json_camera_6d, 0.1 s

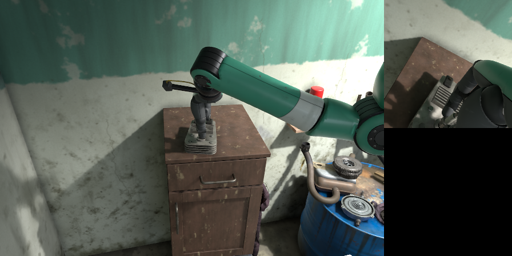R 27 5 860, 0 86 51, 8 -50 86, 3, tips 17 41 153, 26 75 155, 9 54 80. Camera 1297, 0 -86 -50
{"arm": {"position": [0.027, 0.005, 0.860], "rotation": [-0.997, -0.041, 0.063, 0.075, -0.504, 0.861], "gripper": 0.003, "thumb": [0.017, 0.041, 0.153], "index": [0.026, 0.075, 0.155], "middle": [0.009, 0.054, 0.080]}}

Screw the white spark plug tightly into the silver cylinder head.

{"arm": {"position": [0.027, 0.004, 0.859], "rotation": [-0.999, -0.011, 0.030, 0.032, -0.505, 0.863], "gripper": 0.004, "thumb": [0.017, 0.039, 0.152], "index": [0.026, 0.076, 0.154], "middle": [0.009, 0.054, 0.081]}}
